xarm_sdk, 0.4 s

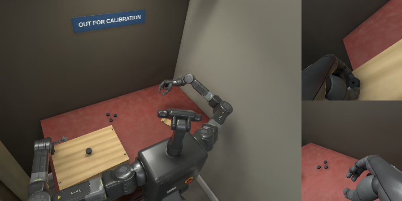R 522 -293 1092, -10 64 -76, 96 25 9, 22, tips 15 28 125, 24 66 125, 6 66 126, -10 41 66, -21 39 60. L 467 497 962, 0 0 -100, -100 -4 0, 11, tips 15 -29 124, 15 -65 125, 6 -44 69, -10 -42 61, -22 -41 56. Base. Camera -318 369 2026, 59 -41 -69, -49 -87 9
right.set_servo_cartesian([522.3, -293.1, 1092.0, 173.5, -40.0, 108.9])
right.set_gripper_position(197)
right.move_thumb(15.0, 28.5, 124.8)
right.move_index(24.1, 65.6, 125.5)
right.move_middle(6.4, 65.9, 125.6)
right.move_ring(-9.9, 40.6, 66.0)
right.move_little(-21.4, 39.2, 59.8)
left.set_servo_cartesian([467.2, 497.0, 962.3, -179.8, 0.2, -88.0])
left.set_gripper_position(94)
left.move_thumb(15.4, -29.0, 123.6)
left.move_index(14.9, -65.0, 125.4)
left.move_middle(6.4, -44.2, 69.0)
left.move_ring(-9.8, -42.2, 61.4)
left.move_little(-22.0, -40.7, 55.8)
base.move(0.0, 0.0, 0.0)

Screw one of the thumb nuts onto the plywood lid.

right.set_servo_cartesian([522.2, -293.3, 1092.0, 173.5, -40.1, 108.9])
right.set_gripper_position(196)
right.move_thumb(14.9, 28.1, 123.9)
right.move_index(24.1, 65.5, 125.5)
right.move_middle(6.5, 66.0, 125.0)
right.move_ring(-9.9, 40.4, 65.4)
right.move_little(-20.8, 39.4, 59.0)
left.set_servo_cartesian([467.1, 497.2, 962.3, -179.8, 0.2, -88.0])
left.set_gripper_position(0)
left.move_thumb(10.7, -44.1, 120.3)
left.move_index(21.0, -50.3, 121.1)
left.move_middle(6.3, -44.3, 69.2)
left.move_little(-21.8, -40.7, 56.0)
base.move(0.1, -0.1, 0.0)
